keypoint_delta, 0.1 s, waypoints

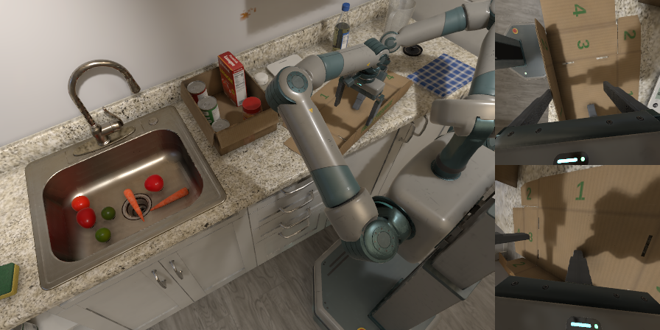R 363 948 959, -37 86 -36, 61 52 60, 0. L 318 880 861, -5 100 5, -70 -7 71, 128. Base. Camera 1113, -7 81 59, 100 8 0

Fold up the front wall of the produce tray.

R500516499500500499506504505 L478511523496496503496503504 B500500500
